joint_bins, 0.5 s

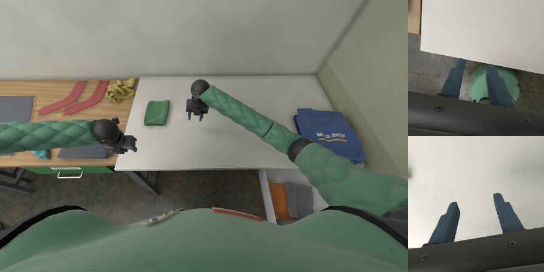R joints 39 20 -59 98 48 -94 60, 691 53 951, -1 16 -99, 0 -99 -16, 50. L joints 72 74 -111 135 46 -64 73, 476 345 992, 17 0 -99, 0 -100 0, 32. Torso joints 930. Base. Head 0 58. Camera 131 5 1674, 52 0 -85, 0 -100 0

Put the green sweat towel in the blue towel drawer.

143 94 122 78 123 141 120 116 128 128 128 128 128 127 129 75 128 128 128 128 128 128
